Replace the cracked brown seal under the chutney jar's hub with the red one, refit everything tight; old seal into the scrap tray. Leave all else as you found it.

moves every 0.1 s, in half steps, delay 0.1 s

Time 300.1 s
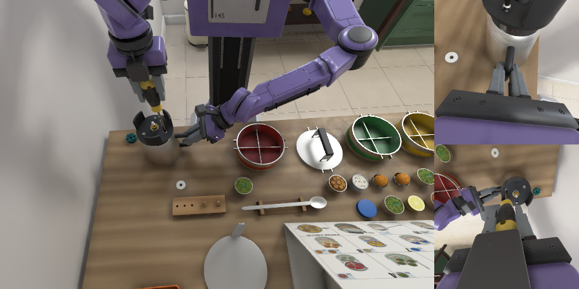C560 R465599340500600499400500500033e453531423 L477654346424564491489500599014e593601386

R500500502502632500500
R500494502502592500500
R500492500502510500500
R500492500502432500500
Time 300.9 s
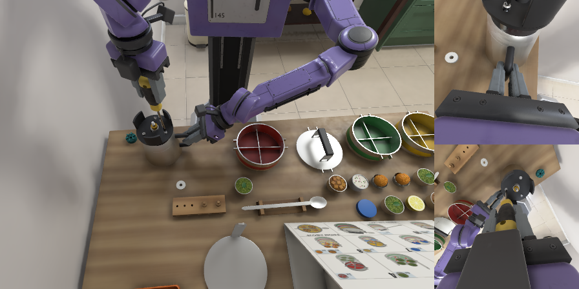C560 R465598340500600500404500528033e456531423 L477654346424564491489500599014e593601386

R502500500500338500500
R502498500500338500500
R502498500500338500500
R502498500500338500500e431532483
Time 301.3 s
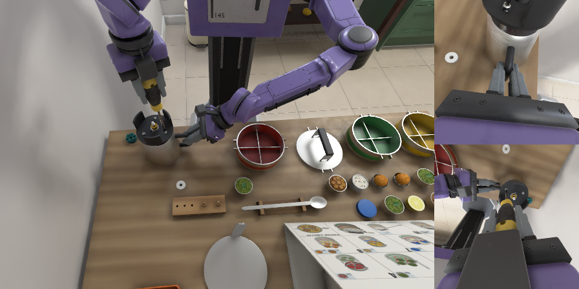C560 R466599340500600500418500442033e445533421 L477654346424564491489500599014e593601386

R502498502500338500500
R502500502500338498500
R500500502500338498500
R500500502498346500500
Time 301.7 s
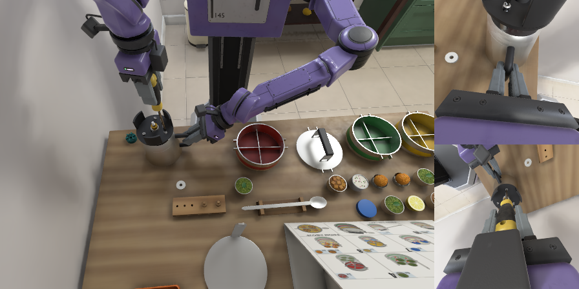C560 R466598340500600500494500400033e435538418 L477654346424565491489500599014e593601386

R500498500498388500500
R500498500498436500500
hold
hold
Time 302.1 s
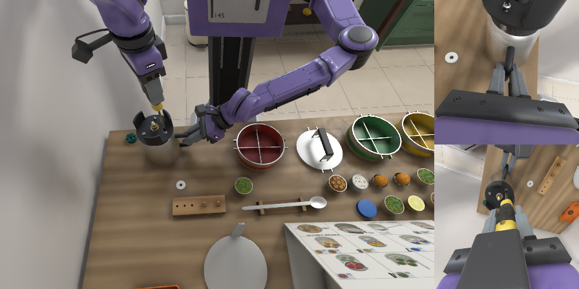C560 R466598341500600500559500419033e428543416 L477654346424565491489500599014e593601386

hold
hold
R500506502500480500500
R498512502500472500500
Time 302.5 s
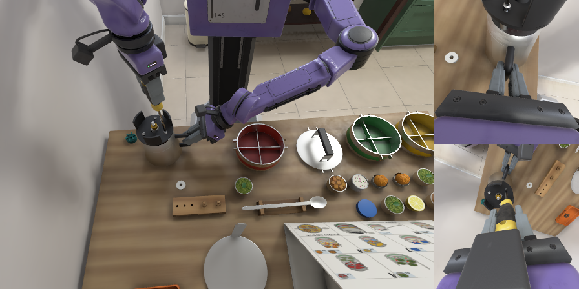C560 R466598340500600500562500421033e428543416 L477654346424564491489500599014e593601386

R498514502500514500500e498504498
R500508500502576500500e518486507
R500506498502628500500e536472513
R500506498502654500500
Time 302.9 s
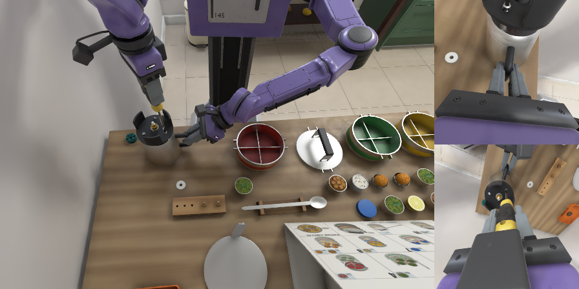C560 R466599341500600499551499414033e428543416 L477654346424565491489500599014e593601386

R500506498502662500500
R500506498502664500500
R498506498502664500500
R498506498502666500500e564470514
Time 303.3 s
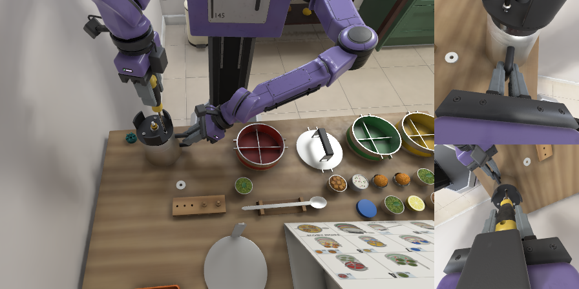C560 R466599340500600500468500405033e436537419 L477654346424565491489500599014e593601386

R498506500502666500500
R498506500502666500500
R498506500502664500500
R498506502502664500500
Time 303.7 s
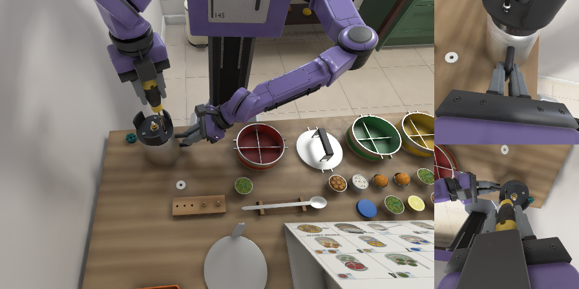C560 R465599340500600499406500467033e446533421 L477654346424565491489500599014e593601386

R498506502502666500500
R498506502502660500500
R500500502502636500500
R500494500502594500500
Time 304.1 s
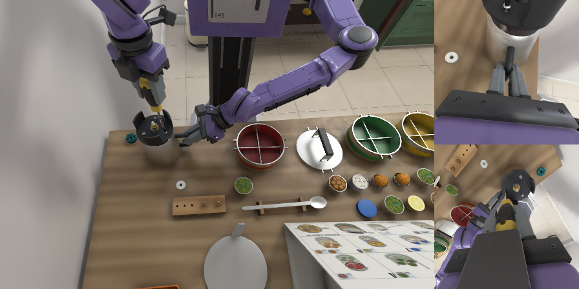C560 R465599340500600499414501552033e457530423 L477654346424565491489500599014e593601386

R500492500502512500500
R500492500500432500500
R500496500500374500500
R500498500498348500500
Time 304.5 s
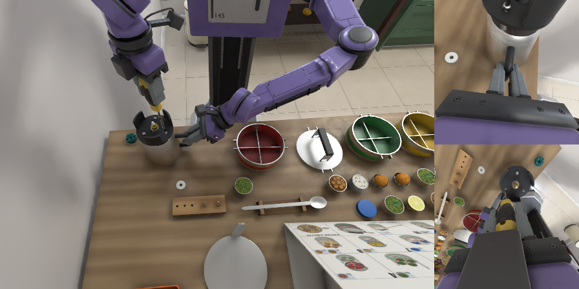C560 R465599340500600500417500556033e461531423 L477654346424565491489500599014e593601386

R500500500500340500500e428510491
R502498500498338500500
R502498500500338500500
R502498500498338500500
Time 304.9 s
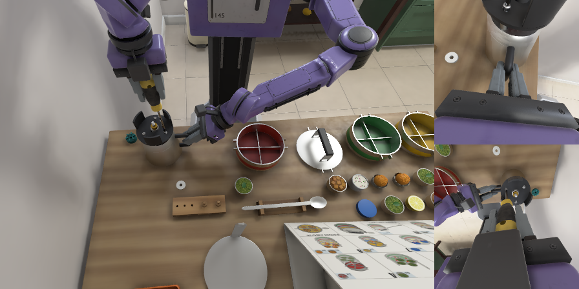C560 R465599340500600500404500472033e450532422 L477654346424565491489500599014e593601386

R502498500498338500500
R502500500498338500500e433532484
R502500500500338500500
R500500502500338502500
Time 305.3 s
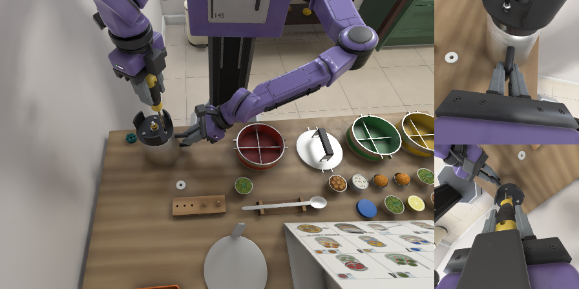C560 R466599340500600500462500408033e439535420 L477654346424565491489500599014e593601386

R500498502500338500500
R500500502498344500500e447542480
R500506502498368500500
R500512500498410500500
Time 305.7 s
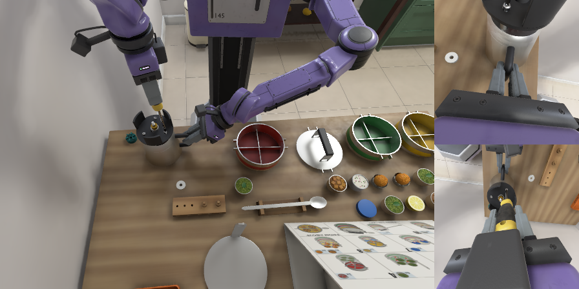C560 R466599341500600500547500412033e430541417 L477654346424565491489500599014e593601386

R500512500500490500500
R502508500500570500500
R502506500502628498500
R502506498502654498500e545462518
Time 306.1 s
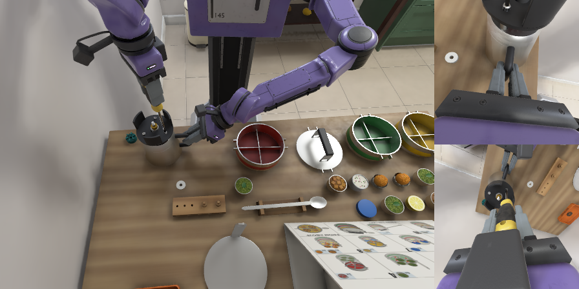C560 R466599341500600499552500414033e428544416 L477654346424565491489500599014e593601386

R500506498502662498500
R500506498502666498500
R498506498502666500500
R498506498502668500500
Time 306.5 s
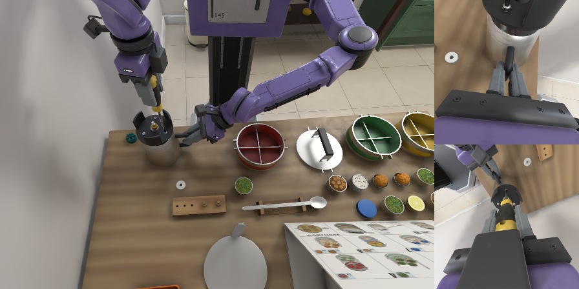C560 R466599340500600499468500405033e436537419 L477654346424565491489500599014e593601386

R498506498502666500500e566476514
R498506500502666500500
R498506500502666500500
R498506502502666500500
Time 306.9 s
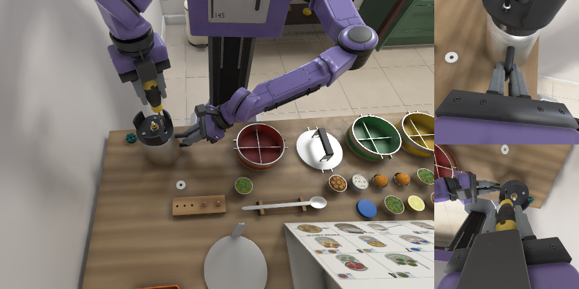C560 R465599340500600500406500466033e446533421 L477654346424565491489500599014e593601386

R498506502502668500500
R498506502502658500500
R498506500502618500500
hold
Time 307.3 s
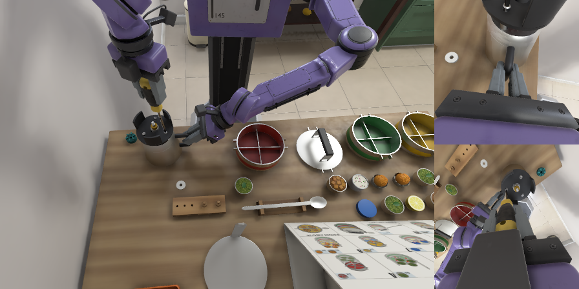C560 R465599340500600500414500550033e457531423 L477654346424565491489500599014e593601386

hold
R498506500500510500500
hold
hold
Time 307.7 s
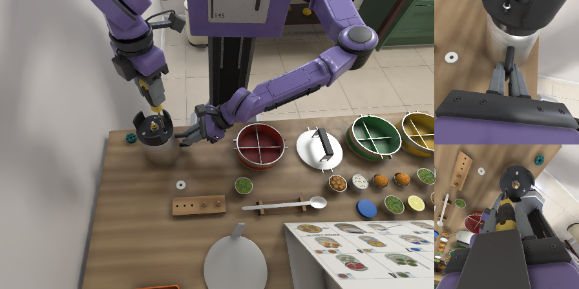C560 R465599340500600500425500566033e461531423 L477654346424564491489500599014e593601386

hold
R498498500502522500500
R498492500502530500500
R498490500500488500500
R498490500500426502500
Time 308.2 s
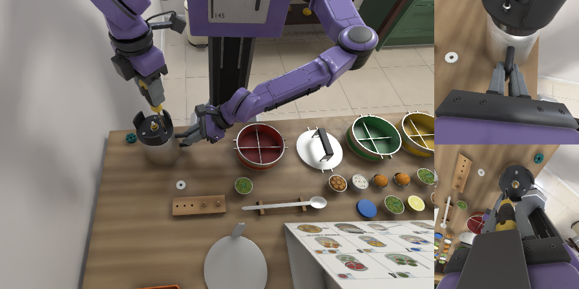C560 R465599340500600500430500571033e461531423 L477654346424564491489500599014e593601386

R500494502498374502500
R500496500500348500500
R502498500500342500500
R502498500500338500500e424514487
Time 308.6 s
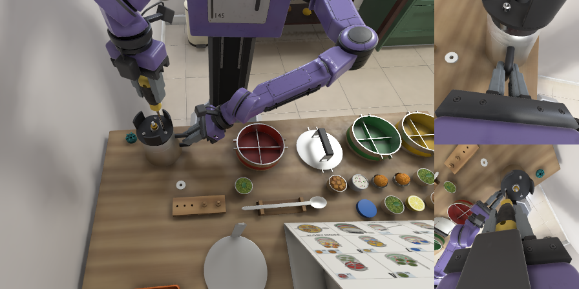C560 R465598341500600500404500528033e456531423 L477654346424564491489500599014e593601386

R502500500500338500500
R502500502500338500500
R500498502500338500500
R500498502498338500500
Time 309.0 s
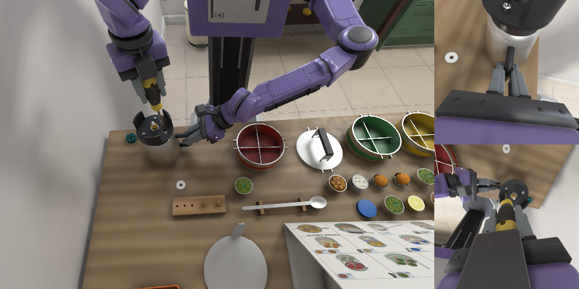C560 R465598340500600500418500442033e444533421 L477654346424564491489500599014e593601386

R500498500498338500500
R500500500498338500500e439540480
R500500500500338500500
R500500500500342500500
